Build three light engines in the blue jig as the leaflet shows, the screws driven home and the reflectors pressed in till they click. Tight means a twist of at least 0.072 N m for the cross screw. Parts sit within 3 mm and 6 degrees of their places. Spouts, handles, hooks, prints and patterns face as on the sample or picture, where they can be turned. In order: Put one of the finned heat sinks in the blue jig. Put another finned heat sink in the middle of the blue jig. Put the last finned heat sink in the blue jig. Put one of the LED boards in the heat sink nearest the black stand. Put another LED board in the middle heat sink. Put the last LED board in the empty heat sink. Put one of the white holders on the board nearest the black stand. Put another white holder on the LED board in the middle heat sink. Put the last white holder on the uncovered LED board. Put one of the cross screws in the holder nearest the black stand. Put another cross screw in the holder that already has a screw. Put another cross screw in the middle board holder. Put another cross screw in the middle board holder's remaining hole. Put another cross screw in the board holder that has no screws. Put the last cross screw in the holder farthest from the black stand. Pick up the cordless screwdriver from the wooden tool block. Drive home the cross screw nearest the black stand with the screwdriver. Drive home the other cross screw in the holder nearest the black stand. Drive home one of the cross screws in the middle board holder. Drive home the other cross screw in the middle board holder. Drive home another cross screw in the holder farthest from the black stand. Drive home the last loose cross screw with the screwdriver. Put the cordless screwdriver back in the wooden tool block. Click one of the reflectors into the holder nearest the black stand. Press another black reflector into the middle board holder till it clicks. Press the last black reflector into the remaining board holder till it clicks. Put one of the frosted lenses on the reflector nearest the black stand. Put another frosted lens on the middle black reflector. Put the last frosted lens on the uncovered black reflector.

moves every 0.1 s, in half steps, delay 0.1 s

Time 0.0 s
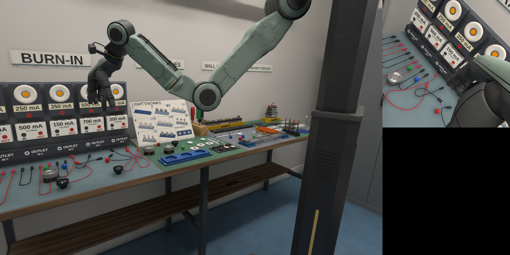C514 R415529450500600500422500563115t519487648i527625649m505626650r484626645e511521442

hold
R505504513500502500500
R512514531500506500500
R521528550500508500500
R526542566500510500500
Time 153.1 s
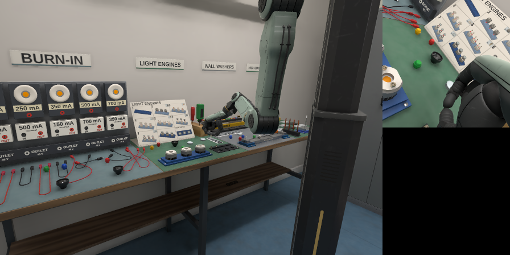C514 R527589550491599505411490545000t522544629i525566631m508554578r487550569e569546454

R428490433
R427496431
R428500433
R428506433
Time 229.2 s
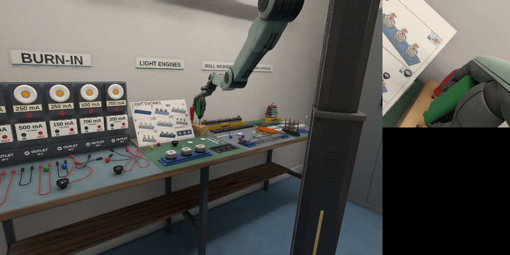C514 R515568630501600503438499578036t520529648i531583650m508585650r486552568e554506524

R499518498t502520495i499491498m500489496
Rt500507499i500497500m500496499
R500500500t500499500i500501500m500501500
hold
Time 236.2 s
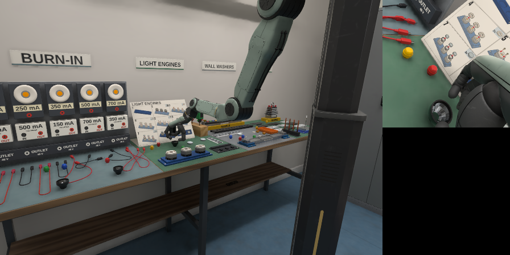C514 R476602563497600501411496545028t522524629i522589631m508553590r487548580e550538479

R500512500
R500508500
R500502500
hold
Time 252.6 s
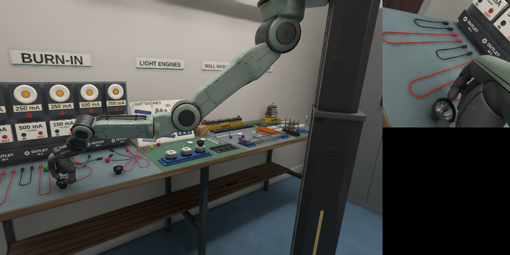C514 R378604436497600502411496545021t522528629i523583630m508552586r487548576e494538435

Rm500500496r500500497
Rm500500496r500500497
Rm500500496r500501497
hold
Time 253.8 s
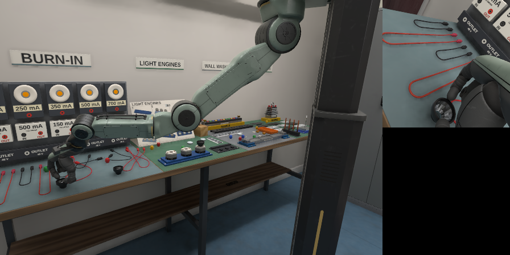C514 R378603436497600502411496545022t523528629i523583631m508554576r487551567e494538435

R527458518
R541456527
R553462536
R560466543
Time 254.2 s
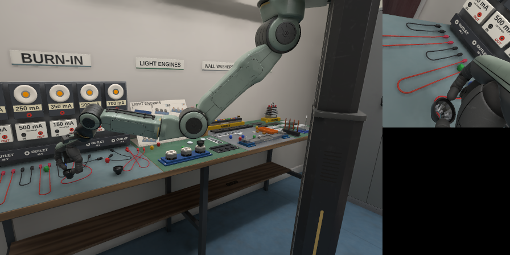C514 R385594441496600502411496545022t523528629i523583631m508554576r487551567e500545437

R569466549
R578470555
R583476559
R584480561
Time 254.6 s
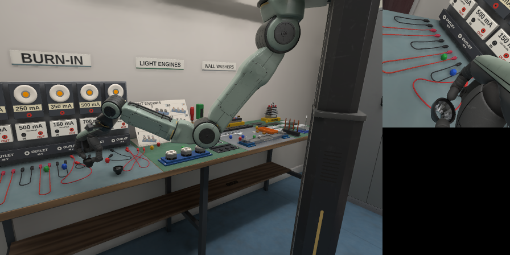C514 R401587452496600502411496545022t523528629i523583631m508554576r487551567e513555442

R583484559
R583488559
R584490561
R586490559
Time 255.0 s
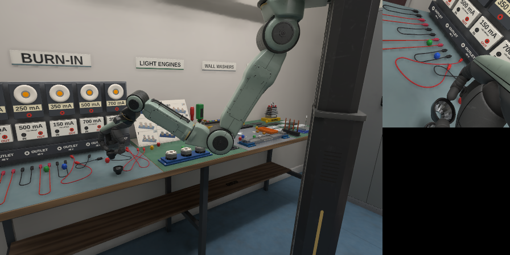C514 R419584464496600502411496545022t523528629i523583631m508554576r487551567e527563447

R586492559
R584494561
R584496561
R584498561
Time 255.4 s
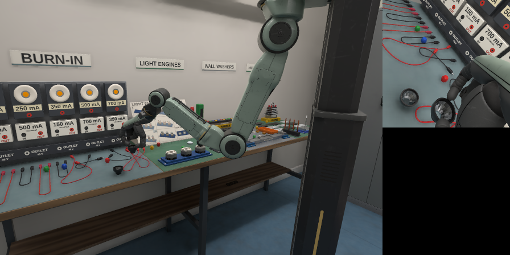C514 R438582477496600502411496545021t523528629i523583631m508554576r487551567e540568450

R586500559
R586500559
R584502561
R583504559
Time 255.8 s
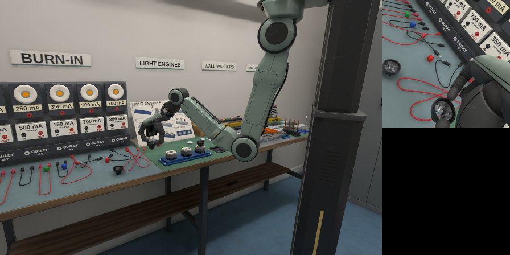C514 R456582490496600502411496545021t523528629i523583631m508554576r487551567e553571451

R583506559
R583506559502502499500
R586508559
R585512558
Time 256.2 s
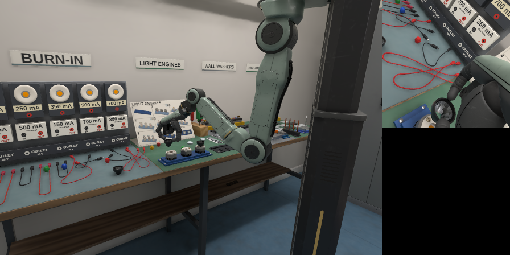C514 R475583503496600502411496545021t523528629i523583631m508554576r487551567e563572449

R578516555
R569518549
R553518536
R533514523
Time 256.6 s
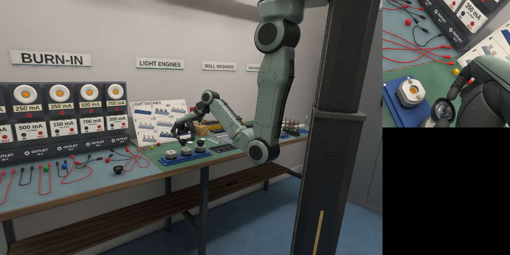C514 R491586514496600502411496546021t523528629i523583631m508554576r487551567e569573446

R514506510
hold
hold
hold
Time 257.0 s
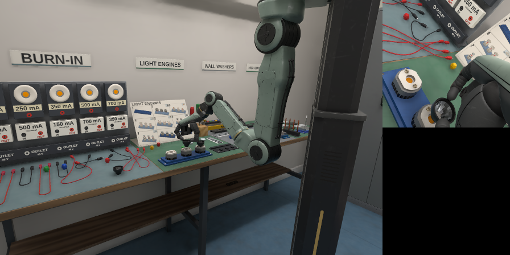C514 R494588516496600502411496546021t523528629i523583631m508554576r487551567e570573445

R501500502
R500500500
R499498498
hold
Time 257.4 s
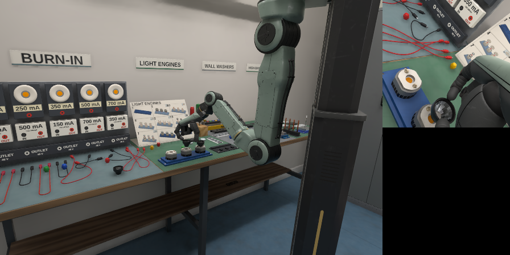C514 R494587516497600502411496546021t523528629i523583631m508554576r487551567e570573445

hold
hold
R500512503500500503500t501511496i501489495r500500501
R498524504t502515495i502485494
R500524503500500503500
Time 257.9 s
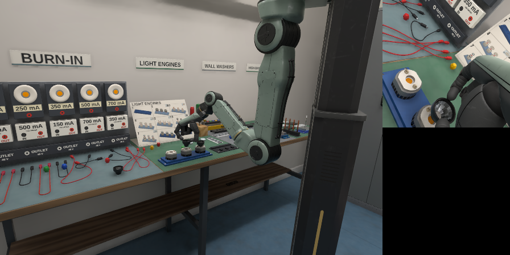C514 R494588517496600502411495546021t523528629i523583631m508554576r487551567e570573444

R500520500t502516494i503484493
R500518500t501516494
R500518500
R500524500
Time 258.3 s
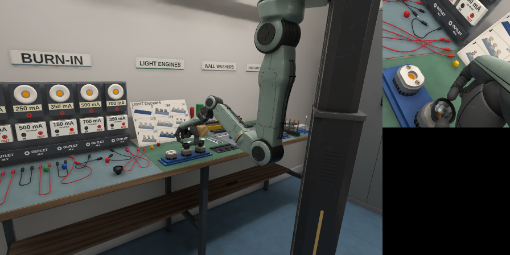C514 R494592517494600502411494546022t523528629i523583631m508554576r487551568e571573443

R500528500
R497520500
R497510500
R497500500
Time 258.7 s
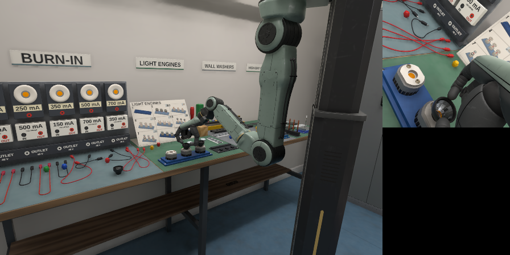C514 R494593517494600502411493546022t523528628i523584630m508554576r487551568e572573442

R499492498
R499492498
hold
hold
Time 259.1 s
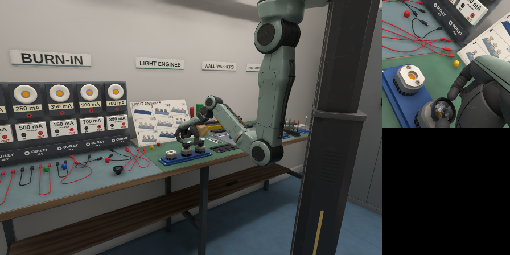C514 R494592517495600502411495546021t523528629i523583631m508554576r487551568e571573443

hold
R500502503501492502500
R500504503501488502500t501512496i502488495
R501502502500492500500t500504499i500496499
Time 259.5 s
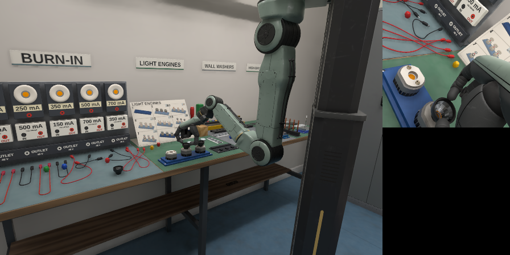C514 R494592517494600502410494543021t523528629i523583631m508554576r487551568e571573443

R500500500t500499500i500501500
hold
Rt500498500i500502500
Rt500498500i500503500m500500502r500499502
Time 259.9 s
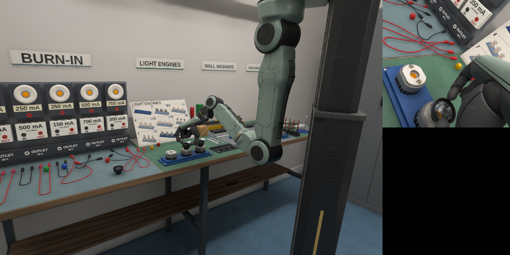C514 R494592517494600502409494540023t523527629i523584631m508554576r487551568e570573444

R500502500t500499500m500499507r500498506
Ri500501499m500500507r500499506
Rm500500507r500499507
Rm500500506r500499506
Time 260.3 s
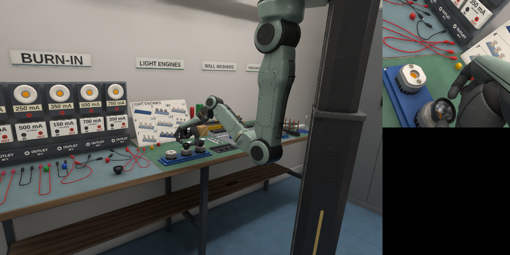C514 R494593517494600502409494540025t523526629i523586631m508553583r487550574e571573444

Rm500499505
hold
Rr500500501
R499498498m500500501
R493488493
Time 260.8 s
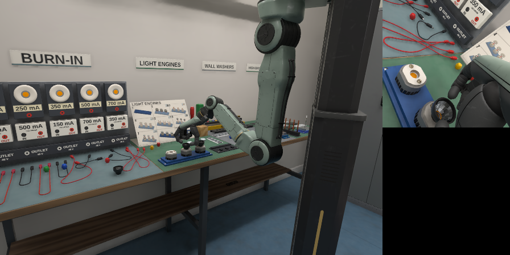C514 R494593517494600502409494540024t523526629i523586630m508552589r487549579e571573444

R482478488t499499500i499502500
R459476473t499498500i499503500
R436480457
R419486447500502500500i500501500
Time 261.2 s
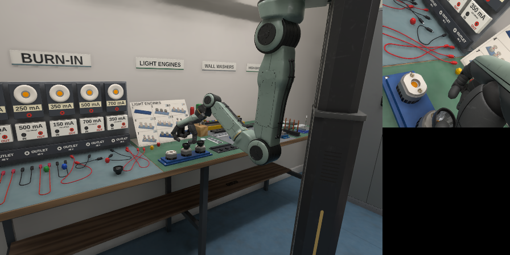C514 R489589514495600502409494540026t522525629i522588630m508552590r487549579e569573445

R412492442
R411498440500502500500
R410500441
R409502440
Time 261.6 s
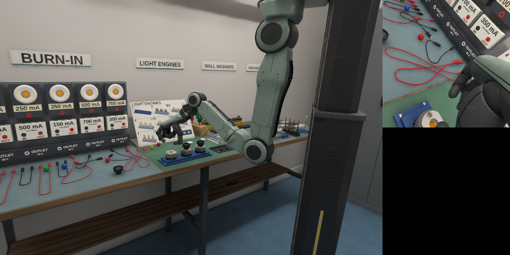C514 R471587502496600502409495542028t522524629i522589630m508552590r487549579e564572448

R411506440498502501500
R411510440
R410512441500502500500
R412516442
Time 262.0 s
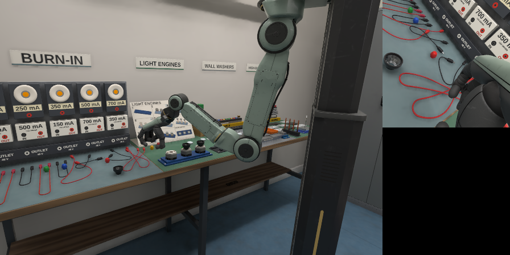C514 R451588488496600502410496543028t522524629i522589630m508552590r487549579e554571451

R414520443
R416526444498502501500
R423530449
R438530461
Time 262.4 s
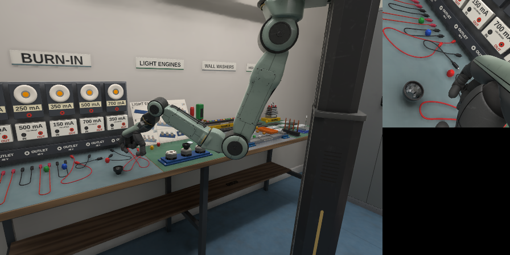C514 R432593475497600502410497544028t522524629i522589630m508552590r487549579e541568450

R459526473500500500500
R482514488
R496504498
hold
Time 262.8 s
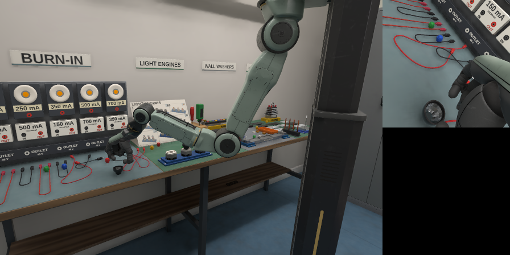C514 R422598469498600502411497545028t522524629i522589630m508552590r487549579e534566449

hold
hold
hold
R500500503
hold
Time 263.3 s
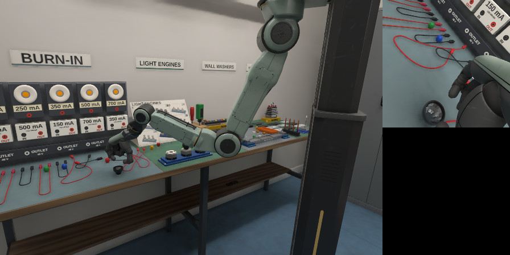C514 R422598469497600502411497545028t522524629i522589630m508552590r487549579e534566449

hold
hold
R497512495
R493524493498502501500
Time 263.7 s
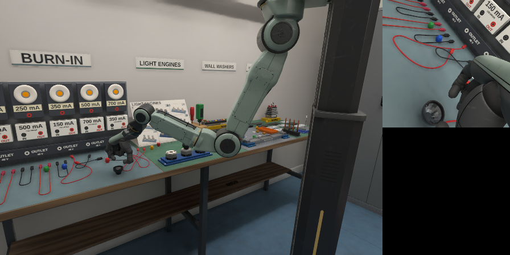C514 R422598469497600502411497545028t522524629i522589630m508552590r487549579e534566449

R494524495
R497518495
R499514498
R500512500
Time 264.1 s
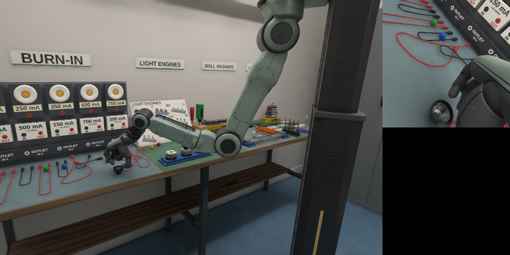C514 R420603468497600501411497545028t522524629i522589630m508552590r487549579e535566448

R500508500
hold
hold
Rt500502500i500498500
Rt501506500i501495500
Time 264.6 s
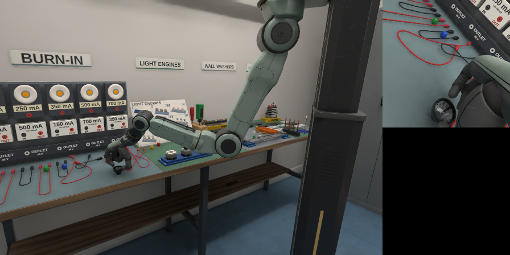C514 R420604468497600501411497545028t522524629i522589630m508552590r487549579e535566448

hold
Ri500495500
Ri500495500
Rt500499499i500498499
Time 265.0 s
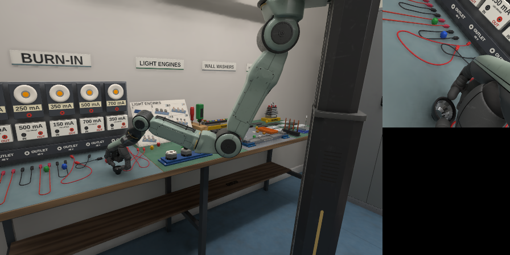C514 R420604468497600501411497545021t522528629i522584631m508552590r487549579e535566448

Rt500503498i501496498m500500497r500500497
Rt500508497i501493497m500499496
Rm500500496r500500496
Rt501509497i502491497m500500496r500500497
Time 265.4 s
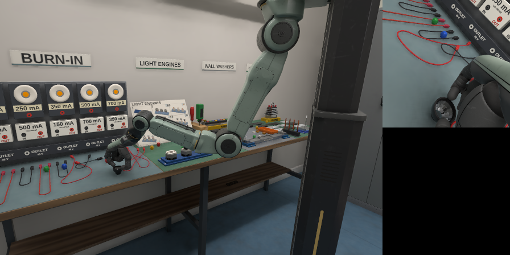C514 R420604468497600501411497545020t522528629i523583630m508552586r487549577e535566448

Rm500500496r500500497
Rt501509497m500500496r500500497
Rm500500496r500501497
R500498500i501490497m500500496r500501497
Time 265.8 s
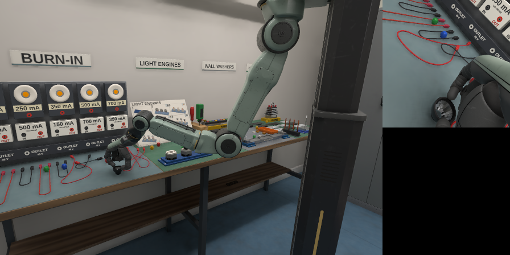C514 R420604468497600501411497545020t522528629i523583630m508552581r487549573e535566448

R503492500
R505484504m500501497r500501497
R515476511
R531466520
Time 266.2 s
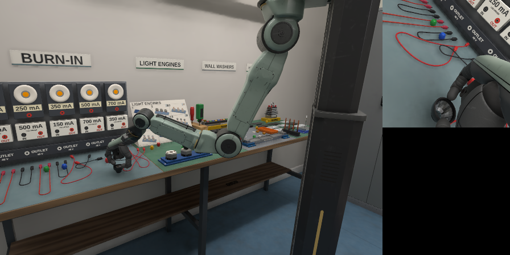C514 R421602469497600501411496545021t522528629i523583631m508553577r487550569e535566448

R547454533m500501499r500501499
R559446542
R567446546
R569450546
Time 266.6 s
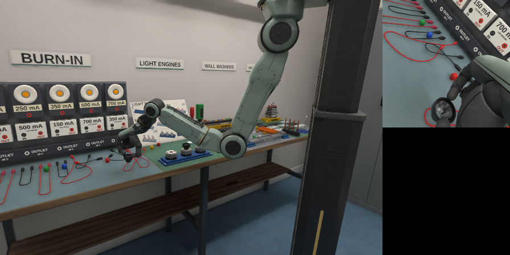C514 R432591476496600501411496545021t522528629i523583631m508554576r487551568e540568450

R571456548
R573460551
R577470553
R579480557
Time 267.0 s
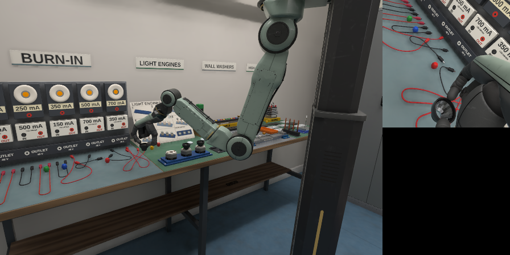C514 R448582487496600501411496545021t522528629i523583631m508554576r487551568e548570452

R581494556
R580506554
R575522550
R567534546
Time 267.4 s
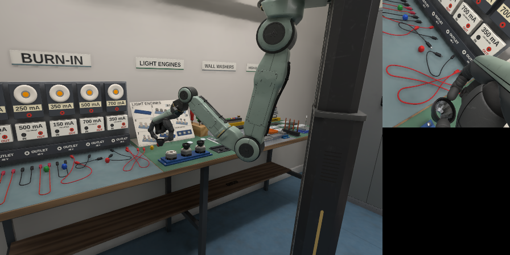C514 R465581499496600501411496545021t522528629i523583631m508554576r487551568e557572452

R549536534
R531530523
R515516511
hold
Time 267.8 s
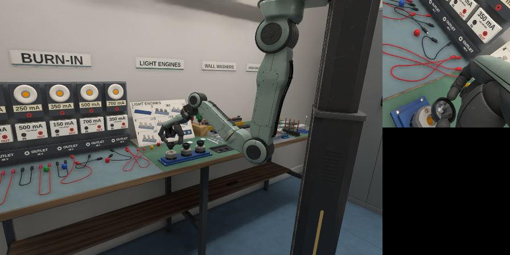C514 R475588505496600501411496545021t522528629i523583631m508554576r487551568e565572448

R500500500
hold
R500502500t502511497i501489495
R499510496501500502500t502514495i502485493
R500518493504500502500t503515495
